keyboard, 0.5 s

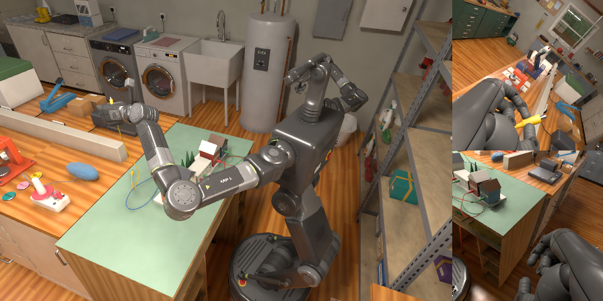R 467 733 1440, -7 92 -40, -99 0 16, 8, tips 18 30 106, 18 64 108, 6 43 74, -10 40 66, -22 39 60. L -411 499 875, -31 29 90, 94 -5 34, 0, tips 18 -35 106, 19 -55 108, 6 -45 63, -10 -43 55, -22 -42 50. Base. Camera 1865, 1 63 78, 100 -2 0

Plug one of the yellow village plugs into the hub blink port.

L> r108 s41 i11 q2 j4
